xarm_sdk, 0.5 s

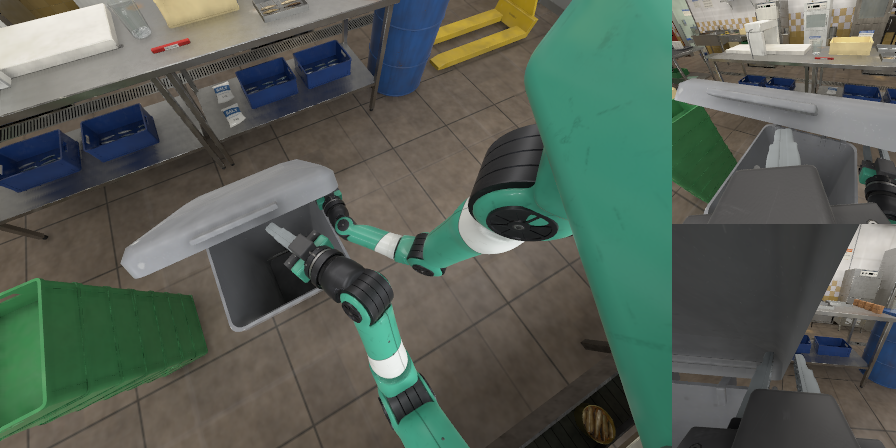R 312 -489 1007, 51 -85 -14, -85 -52 0, 26. L 345 -203 1221, 76 -51 -40, -56 -83 0, 0. Base. Camera 203 -55 1662, 2 -36 -93, -100 -7 0
right.set_servo_cartesian([311.8, -489.2, 1006.8, 178.2, -82.1, -56.9])
right.set_gripper_position(272)
left.set_servo_cartesian([345.1, -203.5, 1221.0, -179.4, -66.6, -34.7])
left.set_gripper_position(0)
base.move(0.0, 0.0, 0.0)

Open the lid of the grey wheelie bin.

right.set_servo_cartesian([355.8, -561.7, 1066.0, 180.8, -80.3, -59.9])
right.set_gripper_position(181)
left.set_servo_cartesian([342.3, -206.1, 1202.2, -182.9, -63.3, -29.4])
